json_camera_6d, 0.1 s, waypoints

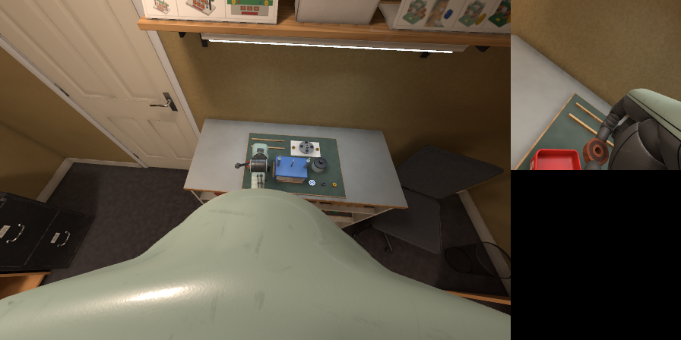R 11 -66 956, 1 30 95, 10 -95 29, 15, tips 22 32 129, 23 79 130, 8 54 75, -13 51 67. Camera 915, 0 -47 -88
{"arm": {"position": [0.011, -0.066, 0.956], "rotation": [-0.994, -0.095, 0.045, 0.104, -0.950, 0.295], "gripper": 0.015, "thumb": [0.022, 0.032, 0.129], "index": [0.023, 0.079, 0.130], "middle": [0.008, 0.054, 0.075], "ring": [-0.013, 0.051, 0.067]}}

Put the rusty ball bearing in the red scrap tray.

{"arm": {"position": [0.007, -0.047, 0.992], "rotation": [-0.994, -0.092, 0.050, 0.102, -0.958, 0.269], "gripper": 0.001, "thumb": [0.023, 0.042, 0.126], "index": [0.025, 0.069, 0.126], "middle": [0.009, 0.054, 0.076], "ring": [-0.013, 0.050, 0.068]}}
